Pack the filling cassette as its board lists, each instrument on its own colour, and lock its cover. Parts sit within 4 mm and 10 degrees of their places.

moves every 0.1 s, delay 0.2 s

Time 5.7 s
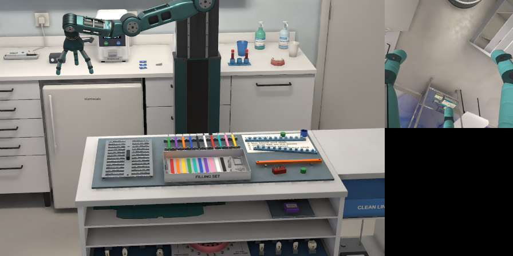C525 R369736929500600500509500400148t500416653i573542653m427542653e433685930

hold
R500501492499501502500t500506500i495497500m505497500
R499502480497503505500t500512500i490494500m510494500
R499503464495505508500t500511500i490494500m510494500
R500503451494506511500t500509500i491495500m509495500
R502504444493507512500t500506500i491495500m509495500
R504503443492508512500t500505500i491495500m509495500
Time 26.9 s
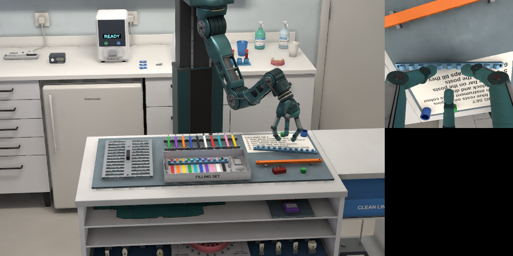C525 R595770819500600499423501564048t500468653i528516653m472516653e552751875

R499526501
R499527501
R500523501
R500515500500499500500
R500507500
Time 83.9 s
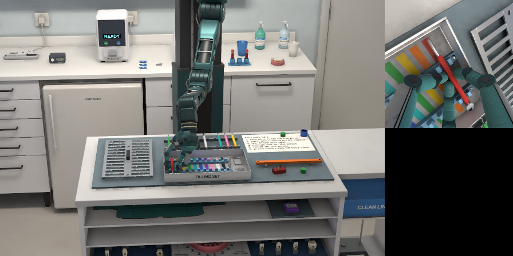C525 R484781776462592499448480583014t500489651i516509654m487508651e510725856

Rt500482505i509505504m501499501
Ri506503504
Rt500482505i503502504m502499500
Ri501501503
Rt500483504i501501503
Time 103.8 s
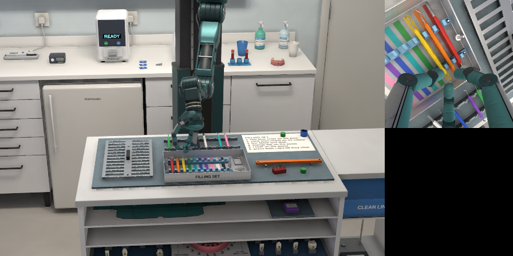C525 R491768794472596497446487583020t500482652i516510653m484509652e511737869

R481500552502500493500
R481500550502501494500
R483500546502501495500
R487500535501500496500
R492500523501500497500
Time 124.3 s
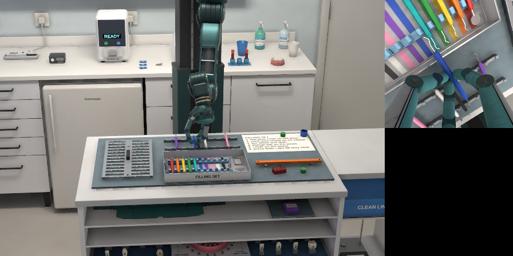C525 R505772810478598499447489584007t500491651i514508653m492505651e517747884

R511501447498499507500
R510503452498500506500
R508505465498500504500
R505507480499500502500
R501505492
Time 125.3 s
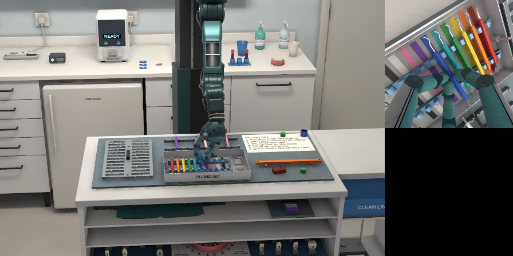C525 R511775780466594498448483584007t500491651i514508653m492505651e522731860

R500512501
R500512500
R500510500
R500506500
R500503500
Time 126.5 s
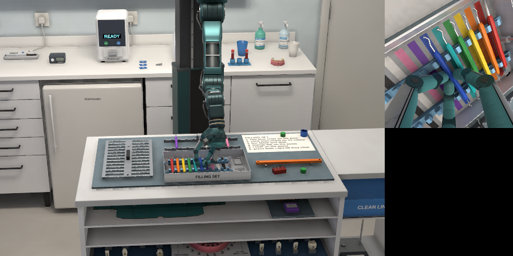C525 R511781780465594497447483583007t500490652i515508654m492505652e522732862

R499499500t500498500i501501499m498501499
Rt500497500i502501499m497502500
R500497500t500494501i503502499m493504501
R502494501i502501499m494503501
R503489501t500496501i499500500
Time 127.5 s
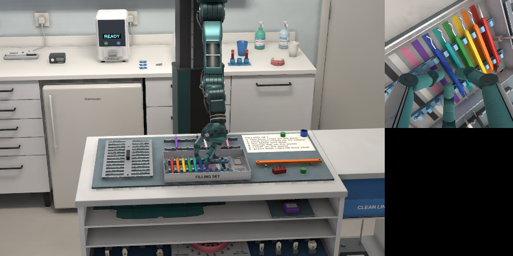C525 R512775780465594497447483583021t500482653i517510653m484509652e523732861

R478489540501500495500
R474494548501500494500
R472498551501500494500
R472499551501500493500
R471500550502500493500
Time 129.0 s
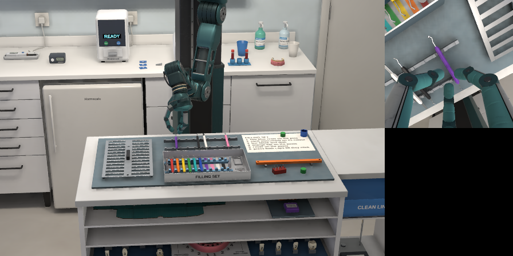C525 R486768832488599499444494583021t500482652i517510653m484509652e508749893

R500505500500501500500
R501511500
R502520500500501500500
R502525500500501500500
R501525500
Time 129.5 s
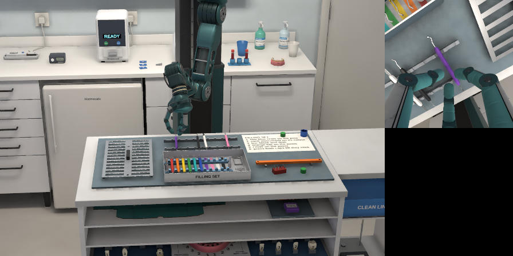C525 R486770832488599499445494583021t500482652i517510653m484509652e509749894

R500521500500501501500
R500515500
R500510500500500500500
hold
hold
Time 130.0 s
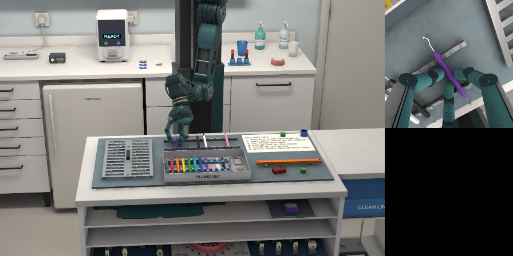C525 R486781832487599500446493584021t500482652i517510653m484509652e512751899

hold
Rt500508500i495497499m507496500
hold
Ri496498500
Rt500505500i496498500m505497500
Rt500506499i493496499m506496499
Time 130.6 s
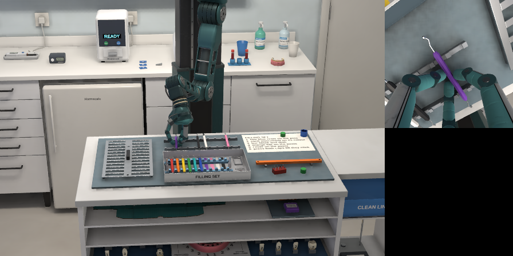C525 R486782831488599500446494584013t500487653i515508653m488507653e512751899

Rt500507498i491495497m507496498
Ri489493495m508496496
Rt500504497i487492493
Rt500503497i486492492m506497495
hold
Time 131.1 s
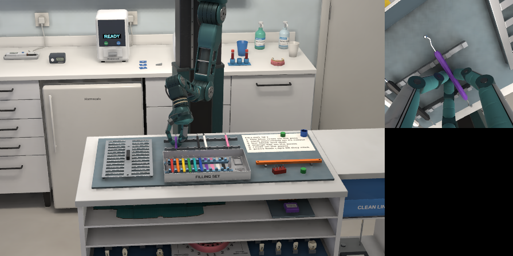C525 R486782831488599500446494584007t500491653i515509654m492505653e512751899

hold
hold
R500494500
R501487499
R505480492500500501500
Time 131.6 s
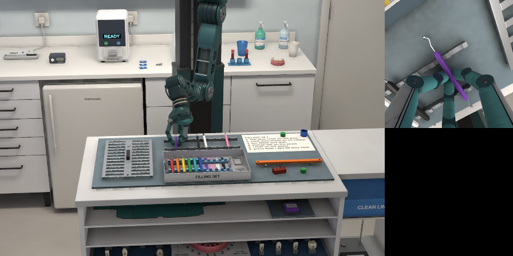C525 R486782831488599500446494584007t500491652i514508654m492505652e512751899

R510478484500500502500
R518483472500500504500
R524489462499500505500
R528495456499499506500
R529498454499499506500
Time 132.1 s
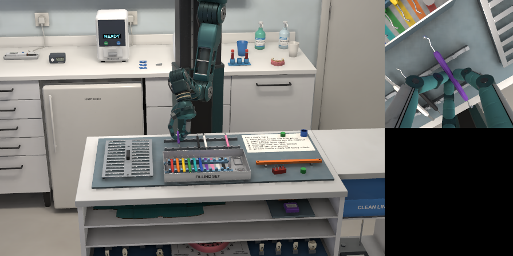C525 R490774825485599500446492584007t500491652i514508654m492505652e511749892

R529500455499500506500
R529500455499500505500
R528500456499499505500
R528500456499499506500
R527501458498499506500
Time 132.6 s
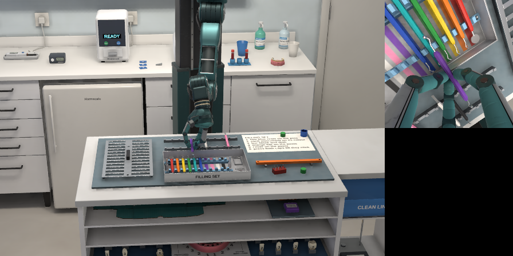C525 R504772802475597499447487584007t500491652i514508654m492505652e517743876

R525503462498499505500
R517505473
R510506484499500501500
R503505494
hold
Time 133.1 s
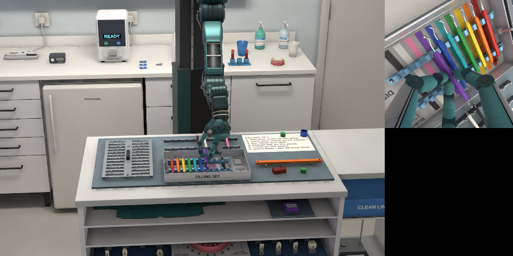C525 R516773782466594498447483583007t500491652i514508654m492505652e524732862

hold
hold
R500504500
R500508499
R500511500
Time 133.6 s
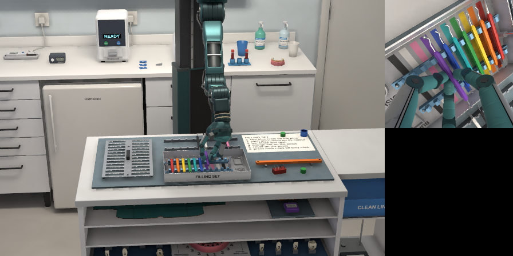C525 R516775780466594497447483583007t500491652i514508654m492505652e525731861

R500511500
R500510500
R500506500
R500503500
hold
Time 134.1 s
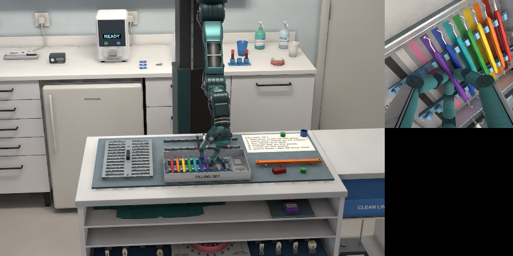C525 R516780780466594498447483583007t500491652i514508654m492505652e525732862

hold
hold
Rt500499500i499499499m500500501
Rt500499500i499500500m501500500
Ri501500500m499500500
Rt500499500m499501499
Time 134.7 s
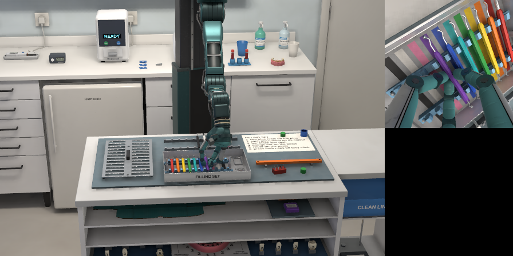C525 R516780780466594497447483583008t500490652i515508654m492505652e525732862

Rt500498500i501501499m498501499
R500499500t500497500i502501499m497502500
R500497500t500493500i503502499m493504500
R501494500i502501499
R503489500i499500499
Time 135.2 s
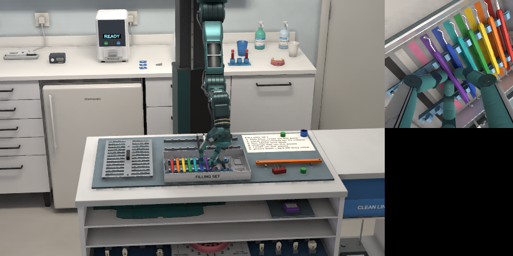C525 R516780780466594497447483583013t500488652i517510654m490506652e525732862

R504485500m498501501
R503483501i498499500
R502483504
R505483515501500499500
R510485530501500497500
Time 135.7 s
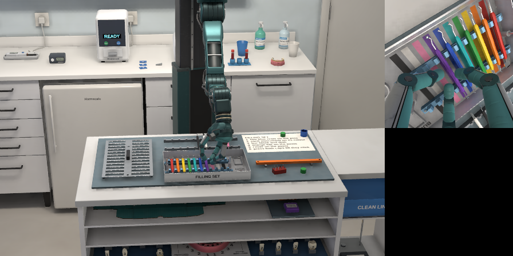C525 R518775780466594497447483583022t500482652i517510652m483510652e525731861

R514490543501500495500
R517495551501500494500
R519498555501500494500
R519500555501500494500
R518500555502500494500
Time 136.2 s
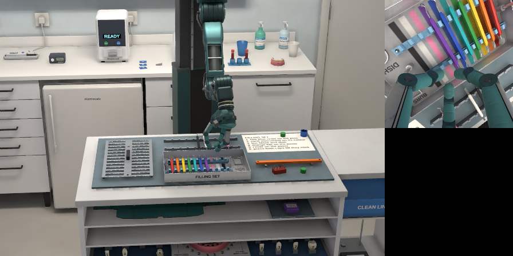C525 R523768796472596498446486583021t500482652i517510653m484510653e526740871

R518500554502500494500
R518500552502500494500
R517500549502500494500
R513500538501500495500
R509500524501500497500
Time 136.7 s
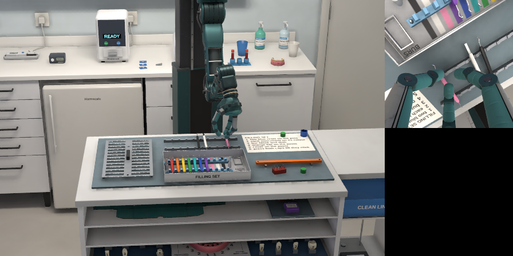C525 R534768824482598498444492583021t500482652i517510653m484510653e527750891

R504500511
hold
R500501500
hold
R500501500
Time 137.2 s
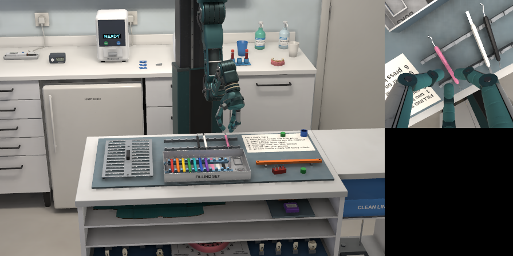C525 R538768835487599499444494583021t500482652i517510653m484510653e526752900

R501505500500501499500
R501511499
R501520499500502499500
R501526499
R501525500500501500500
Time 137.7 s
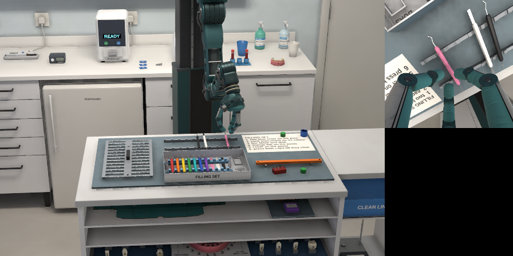C525 R538770835488599499445494583021t500482652i517510653m484510653e526752901

R501521500
R500514500
R500509500
hold
R500501500
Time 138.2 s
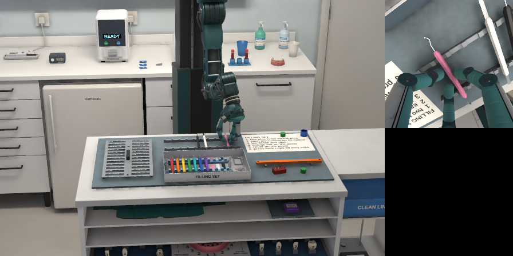C525 R539781835488599500446493584021t500482652i517510653m484510653e525753907

hold
hold
R500500500t500508501i496497500m508496500
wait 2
Rt500505499i496497499m505497499
Rt500506498i493496498m506497498
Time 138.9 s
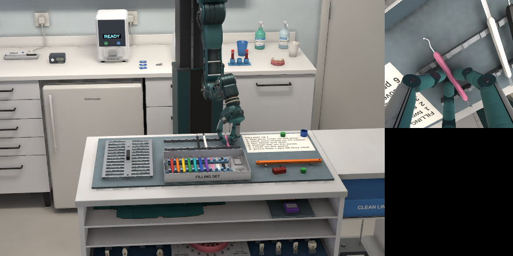C525 R539782835488599500446494584013t500487653i515509653m488507653e525753908

Rt500507497i490494496m507496497
Rt500506497i488493495m507496497
Rt500504496i486492492m506497496
Ri485491491
hold
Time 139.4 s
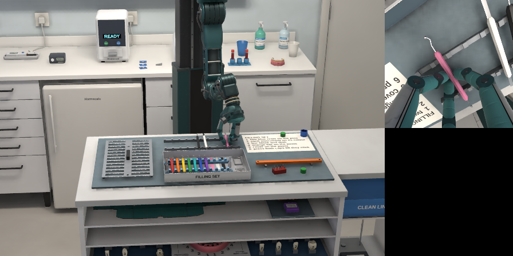C525 R539782835488599500446494584007t500491653i515508654m492505653e525753908

hold
hold
R500492500
R499484498
R497478487500500501500
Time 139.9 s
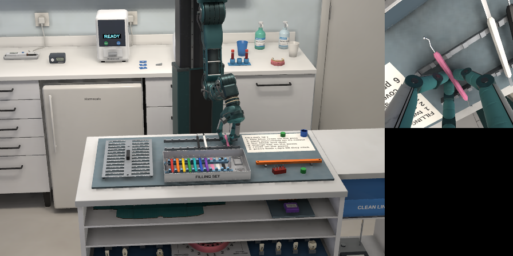C525 R539782835488599500446494584007t500491651i514508653m492505652e525753908

R493478474500500503500
R489484459500500505500
R486493450500500507500
R485498444499499507500
R485499444499499507500
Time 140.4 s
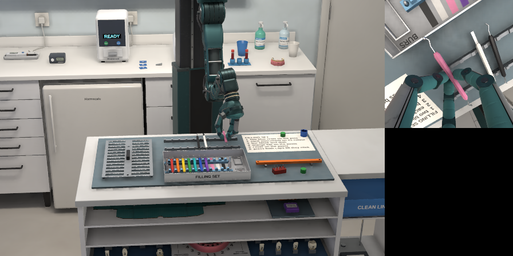C525 R535773823483599500446491584007t500491651i514508653m492505652e527751895

R484499444499499507500
R484500444498499507500
R485501446498499506500
R486503450498500506500
R490505463499500504500
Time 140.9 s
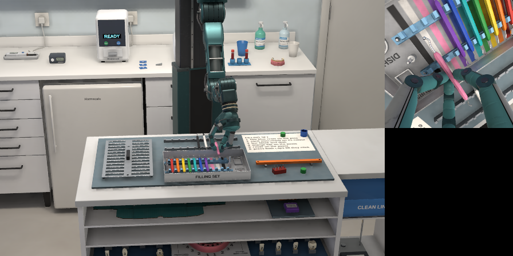C525 R526772794471596499447485583007t500491651i514508653m492505652e528740872

R494507478499499503500
R498505491
R500502497
hold
hold
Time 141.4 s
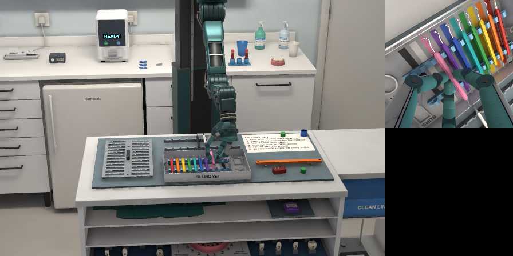C525 R522775781466594498447482583007t500491651i514508653m492505652e527731861

R500505500499500500500
R500509500
R500512500
R500512500
R500510500
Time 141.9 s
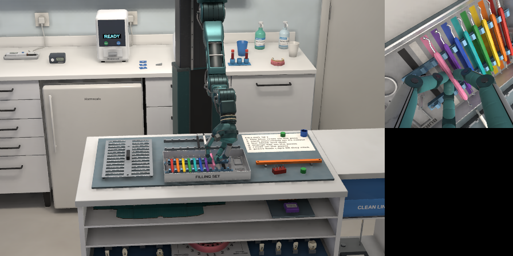C525 R522777780466594497447483583007t500491651i514508653m492505652e527732861

R500506500
hold
hold
hold
Rt500500501i499499500m500500501
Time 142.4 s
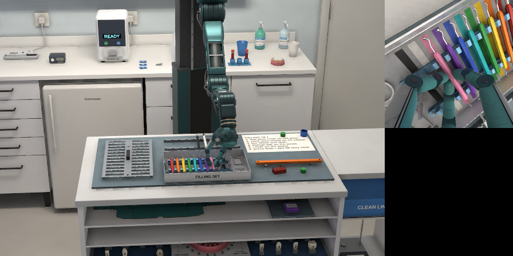C525 R522780780466594497447483583007t500491651i514508653m492505652e527732862

Rt500499500i499500500m501500500
Ri501500500m499500500
Rt500498499i500500499m499501499
Rt500498500i501501499m498501499
Rt500497500i502501499m497502500
R500497500t500495501i503501499m493504500
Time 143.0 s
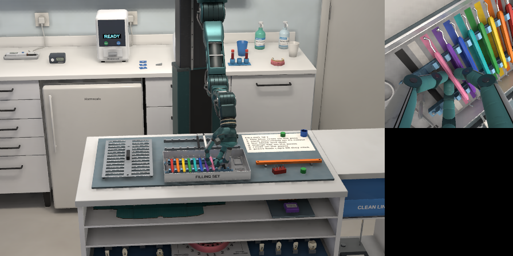C525 R522780780466594497447483583011t500489651i516509654m491505652e527732862

R502494500t500495501i501501499m495503500
R503489501t500496501i499499500
R504486501i498499500m498501501
R502484500
R501483502500500499500t500499500
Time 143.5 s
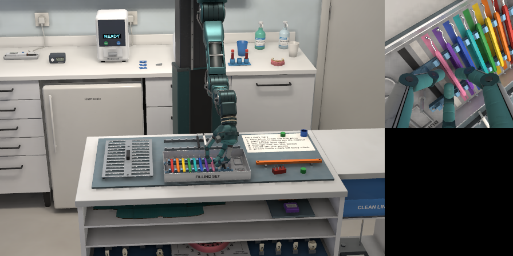C525 R523777781466594497447483583020t500483652i518510653m485509652e528732862

R498483513500500498500
R495485527501501497500
R492489541501501495500
R491493549501500494500
R491498554501500494500
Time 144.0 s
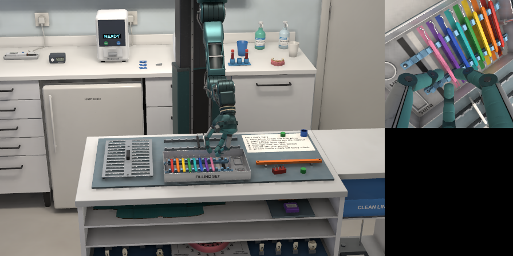C525 R522769788469595497447485583021t500482652i516509653m484509653e527734864

R491500554501500494500
R491500554502500493500
R490500553502500493500
R491500552502501494500
R492500548502501494500
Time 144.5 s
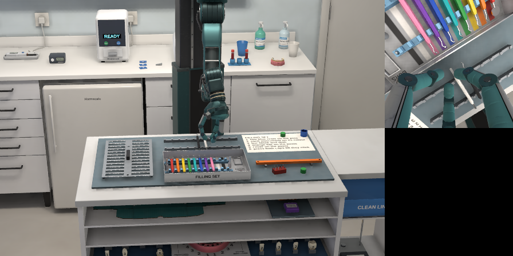C525 R518768815480598497445491583021t500482652i516509653m484509653e522746883

R494500536
R495500522501500497500
R498500510
hold
hold
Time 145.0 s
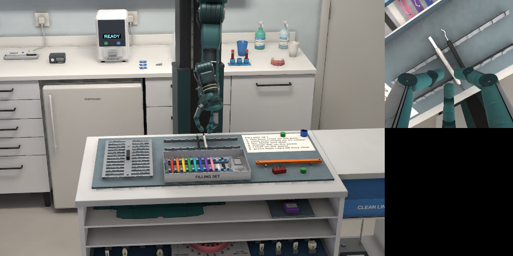C525 R516768834488599498445495583021t500482652i516509653m484509653e520752899

hold
R500505500
R500512500
R500520499501500501500
R500526499
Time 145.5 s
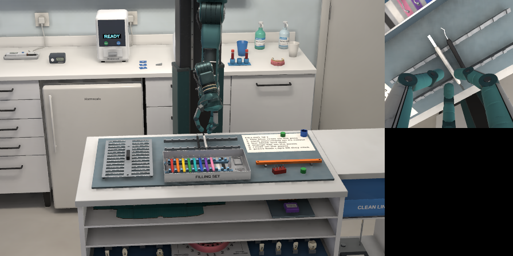C525 R516769834488599499445495583021t500482652i516509653m484509653e520752900

R500525499
R500521500
R500514500
R500509500
hold
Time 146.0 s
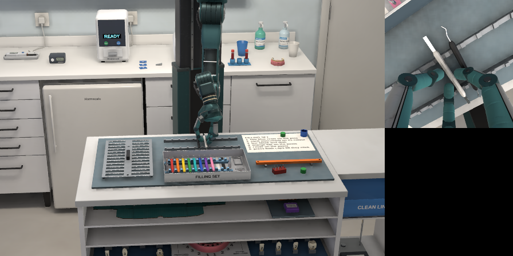C525 R516780833487599500445493583021t500482652i516509653m484509653e521753905

R500501500
hold
R500500500
Rt500508500i496498500m507496500
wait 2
Rt500505500i496497499m505497499
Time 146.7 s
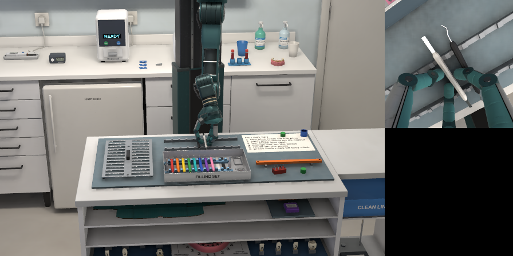C525 R516782833487599500445493583019t500483652i516509653m485509653e521753907

Rt500506500i493496498m506496498
Rt500506499i490494496m508495497
Rt500506498i488493495m508495496
Rt500505497i486492493
Rt500503496i484491491m506497496
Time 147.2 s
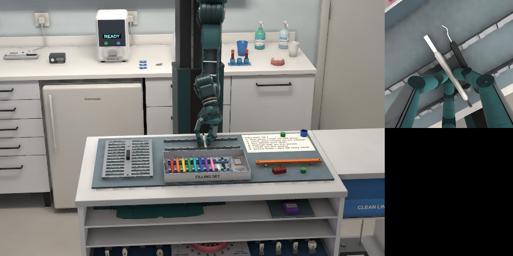C525 R516782833487599500445493583008t500491654i515509654m491505653e521753906

hold
hold
hold
hold
R500493500
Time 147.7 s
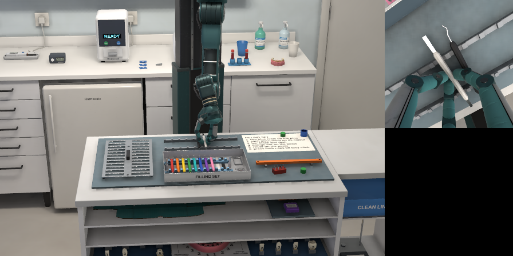C525 R516782833487599500445493583007t500490652i514508654m492505652e521753907

R501485498
R503479489500500501500
R506478477500500503500
R510484462500500505500
R513491451500500506500
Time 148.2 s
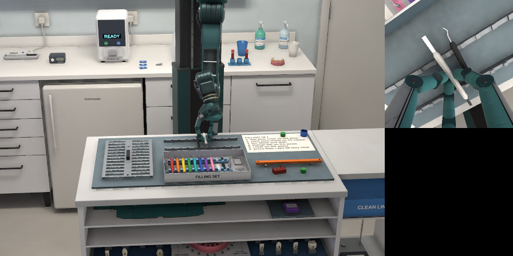C525 R516777832487599500445493583007t500490651i514508654m492505652e521753903

R514497446499499507500
R514499445499499507500
R514500446499500507500
R514500446498500506500
R514501448498500506500
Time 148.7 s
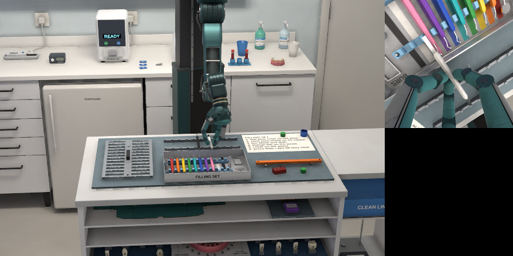C525 R521772808476597500446487583007t500490651i514508654m492505652e524745881

R513503452498500506500
R509505465
R505507479499499502500
R501505491
hold
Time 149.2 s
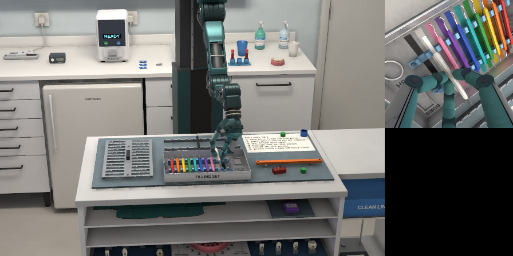C525 R527773783467594499448482583007t500490651i514508654m492505652e530732862

hold
hold
R500505500499500500500
R500509500
R500513501499500500500
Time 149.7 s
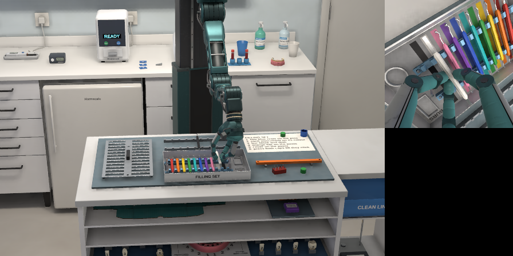C525 R527775781466594498447482583007t500490651i514508654m492505652e530731861

R500512501
R500510500
R501506500
R501503500
hold
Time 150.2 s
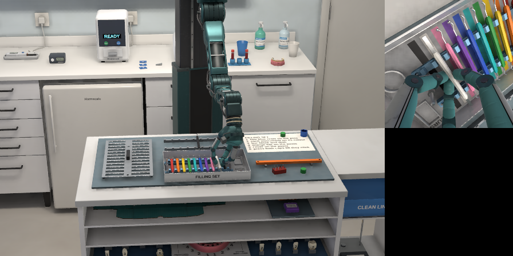C525 R527780781466594497447483583007t500490651i514508654m492505652e530732862

hold
hold
Rt500500501i499499499m499500500
R499500500t500501500i499500500m501500500
Rt500499500i501500500m499500500
Rt500498500m499501500
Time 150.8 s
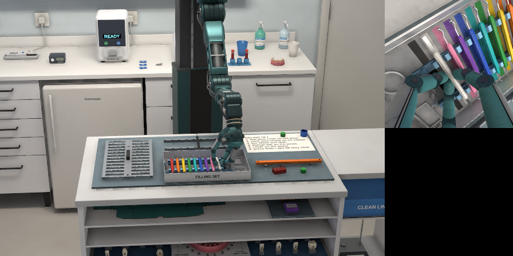C525 R528781781466594497447483583008t500490652i514508654m492505652e530732862

Rt500497500i501501500m498501500
R500499500t500497500i502501500m497502500
R500497500t500494500i503502499m493504500
R502494500i503502498
R503489500i500500499
